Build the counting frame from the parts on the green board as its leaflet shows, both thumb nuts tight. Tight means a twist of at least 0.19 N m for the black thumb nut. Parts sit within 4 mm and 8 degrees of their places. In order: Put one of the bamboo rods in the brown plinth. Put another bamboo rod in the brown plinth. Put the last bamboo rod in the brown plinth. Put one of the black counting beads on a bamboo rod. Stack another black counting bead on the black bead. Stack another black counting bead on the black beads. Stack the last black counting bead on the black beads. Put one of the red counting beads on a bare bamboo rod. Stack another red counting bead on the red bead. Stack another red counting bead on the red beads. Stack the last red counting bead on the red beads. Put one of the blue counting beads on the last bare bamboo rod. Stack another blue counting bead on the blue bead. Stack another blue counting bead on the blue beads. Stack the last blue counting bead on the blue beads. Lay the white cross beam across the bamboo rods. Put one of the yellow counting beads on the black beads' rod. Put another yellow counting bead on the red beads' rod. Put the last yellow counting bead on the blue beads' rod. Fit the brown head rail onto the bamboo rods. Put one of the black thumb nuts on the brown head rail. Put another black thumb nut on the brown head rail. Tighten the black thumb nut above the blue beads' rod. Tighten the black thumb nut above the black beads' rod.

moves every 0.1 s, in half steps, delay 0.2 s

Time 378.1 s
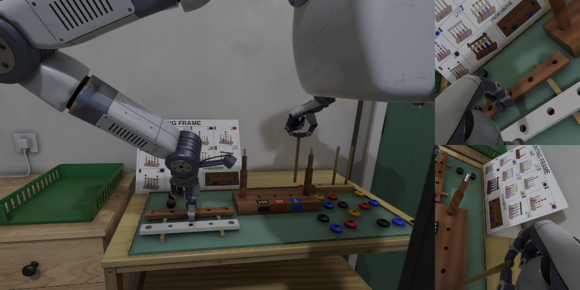C515 R566545446498600501408498539000t518535606i519556608m506545565r490542558l478541552e661508402 L484585393500600500513500401046t515484624i524423625m507423625r490460566l478461560e427488337

R400514453
R408514458502500504500
R423512464
R450510475
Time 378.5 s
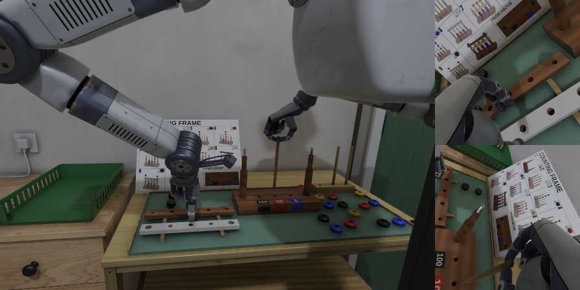C515 R549547438497600501408497539000t518535606i519556608m506545565r490542558l478541552e650514404 L484585393500600500513500401046t515484624i524423625m507423625r490460566l478461560e427488337

R477504489
hold
hold
hold
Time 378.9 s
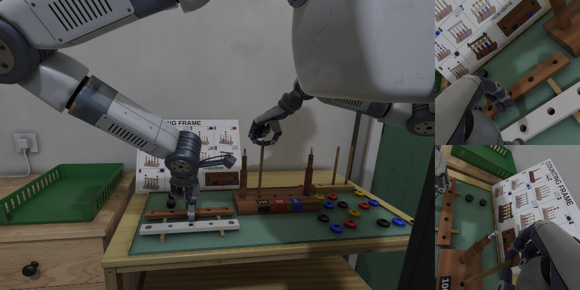C515 R537549433496600502408496539000t518535606i519556608m506545565r490542558l478541552e641518404 L484585393500600500513500401046t515484624i524423625m507423625r490460566l478461560e427488337

R504508498
R505514496
R504512498
R502504499
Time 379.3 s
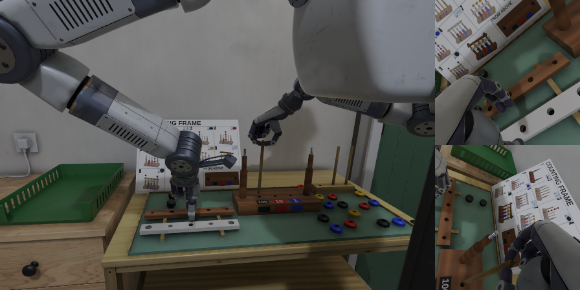C515 R538550432496600502408496539000t518535606i519556608m506545565r490542558l478541552e641518404 L484585393500600500513500401046t515484624i524423625m507423625r490460566l478461560e427488337

hold
hold
hold
R500504500
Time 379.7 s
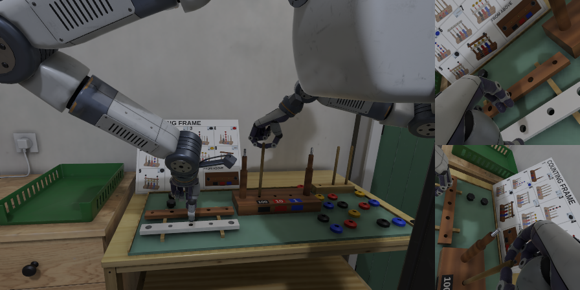C515 R538551432496600502408496539000t518535606i519556608m506545565r490542558l478541552e642519403 L484585393500600500513500401046t515484624i524423625m507423625r490460566l478461560e427488337

R500508500
R500512500
R500512500
R500508500
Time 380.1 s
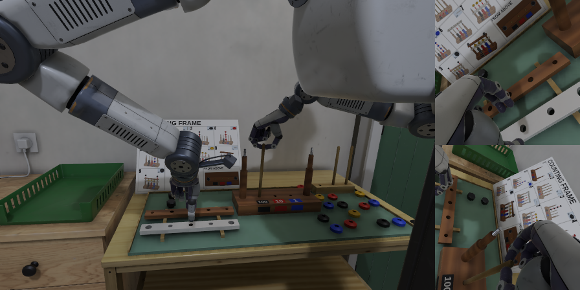C515 R538553432496600502408496539000t518535606i519556608m506545565r490542558l478541552e642519403 L484585393500600500513500401046t515484624i524423625m507423625r490460566l478461560e427488337

hold
hold
R499508503
R497518504
R496526502
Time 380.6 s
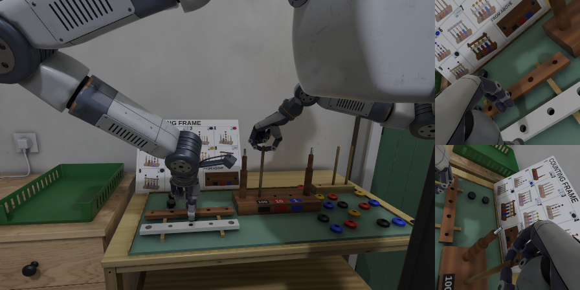C515 R538554432496600502408496539000t518535606i519556608m506545565r490542558l478541552e642519403 L484585393500600500513500401046t515484624i524423625m507423625r490460566l478461560e427488337

R496526502i500497499
R498520501t500501500i500499500
R500510500t500499500i500501500
R502504499t500497500i500503499
